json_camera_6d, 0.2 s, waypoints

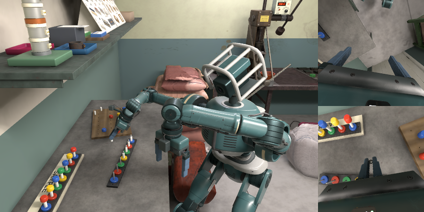R -248 159 1275, -57 76 29, -7 -40 91, 11. L 42 203 841, 0 92 40, 70 28 -66, 110. Base. Camera 752, 0 -92 -40
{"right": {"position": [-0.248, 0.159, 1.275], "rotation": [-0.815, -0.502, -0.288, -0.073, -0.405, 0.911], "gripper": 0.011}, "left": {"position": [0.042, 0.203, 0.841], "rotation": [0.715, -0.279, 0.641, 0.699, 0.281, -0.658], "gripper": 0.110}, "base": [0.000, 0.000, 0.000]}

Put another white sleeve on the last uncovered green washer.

{"right": {"position": [-0.223, 0.175, 1.227], "rotation": [-0.815, -0.502, -0.288, -0.073, -0.405, 0.911], "gripper": 0.009}, "left": {"position": [0.042, 0.203, 0.841], "rotation": [0.715, -0.279, 0.641, 0.699, 0.281, -0.658], "gripper": 0.110}, "base": [0.000, 0.000, 0.000]}
